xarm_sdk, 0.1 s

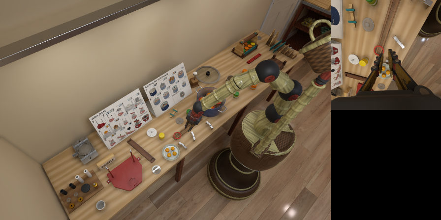R 420 375 159, 16 5 -99, -94 -30 -17, 16. Base. Camera 3 1014 1435, 41 -40 -82, -70 -72 0
arm.set_servo_cartesian([420.1, 375.0, 159.2, -170.4, 0.3, -72.4])
arm.set_gripper_position(100)
base.move(0.0, 0.0, 0.0)

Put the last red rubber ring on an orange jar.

arm.set_servo_cartesian([420.1, 374.2, 159.3, -170.4, 0.3, -72.4])
base.move(0.7, 24.8, 0.1)
